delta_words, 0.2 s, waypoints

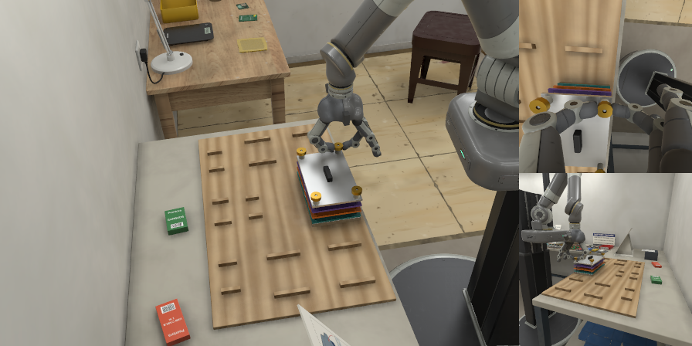R 152 870 1106, 0 100 0, 99 0 15, 18, tips 0 -23 157, 30 96 176, 0 18 159, -30 96 176. Base. Camera 966, -4 65 76, 100 7 0

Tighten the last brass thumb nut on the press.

R right 0 cw 1 open 1t500498500i500502500m500501500r500500500 B500500500
